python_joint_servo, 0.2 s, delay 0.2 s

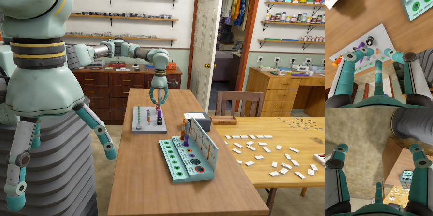R joints -19 125 32 112 -88 103 95, 379 -358 381, 0 0 -100, 0 100 0, 142, tips 0 -82 147, 71 41 147, -71 41 147. L joints 106 82 -111 105 -121 102 -84, 390 494 170, 0 0 -100, 25 -97 0, 30, tips 0 23 146, 20 -11 147, -19 -11 146. Torso joints 474. Base. Camera 579 -617 592, -14 92 -37, 98 17 4
right.servo_j([-0.327, 2.188, 0.561, 1.961, -1.535, 1.795, 1.651])
right.gripper.move(0.142)
right.move_thumb(0.000, -0.082, 0.147)
right.move_index(0.071, 0.041, 0.147)
right.move_middle(-0.071, 0.041, 0.147)
left.servo_j([1.854, 1.426, -1.932, 1.835, -2.109, 1.789, -1.470])
left.gripper.move(0.030)
left.move_thumb(0.000, 0.023, 0.146)
left.move_index(0.020, -0.011, 0.147)
left.move_middle(-0.019, -0.011, 0.146)
torso.move(0.474)
base.move(0.000, 0.000, 0.000)

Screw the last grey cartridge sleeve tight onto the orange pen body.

right.servo_j([-0.328, 2.189, 0.561, 1.960, -1.535, 1.795, 1.651])
left.servo_j([1.814, 1.563, -1.927, 1.832, -2.138, 1.760, -1.255])
left.move_middle(-0.020, -0.012, 0.146)
